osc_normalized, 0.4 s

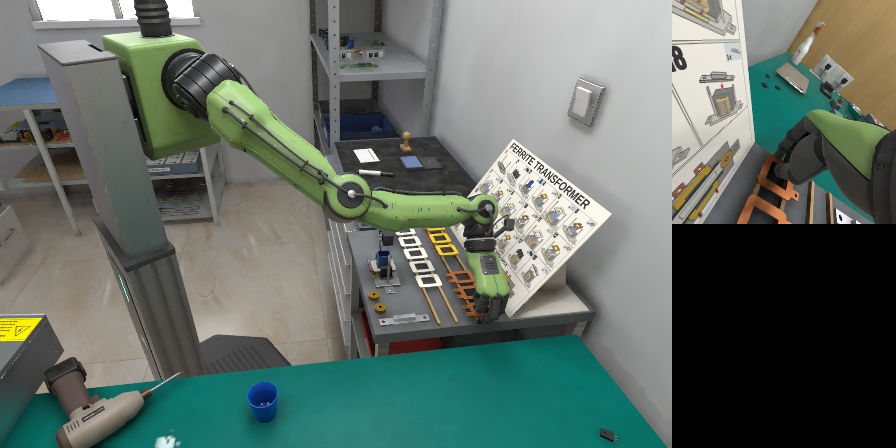R 396 -662 867, -4 0 -100, -53 -84 2, 4, tips 15 37 124, 23 56 125, 6 56 125, -10 39 61. Base. Camera -266 -961 1519, 53 65 -54, 77 -64 -1

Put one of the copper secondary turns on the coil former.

[0.003, 0.003, 0.045, 0.000, 0.008, -0.006, 1.00, 0.000, 0.000, 0.000, 0.000, 0.000, 0.000, 0.000, 0.000, 0.000, 0.000, 0.000, 0.000, 0.000, 0.000, 0.000]
